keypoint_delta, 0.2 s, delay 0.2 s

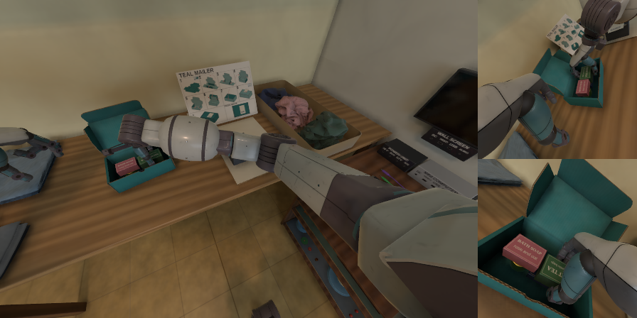R -399 539 471, 0 100 0, -55 0 84, 64, tips 21 15 153, 30 100 154, 6 101 155. L -615 385 314, -4 100 7, -32 5 -95, 50, tips 21 -10 153, 21 -106 155, 9 -54 93. Base. Camera 590, 0 76 65, 100 0 0

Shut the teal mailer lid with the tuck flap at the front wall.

R501465498497500505502500497t500500500i500500500m500500500 L497498504501499499500499500t500499500i501500500m500500500 B500500500
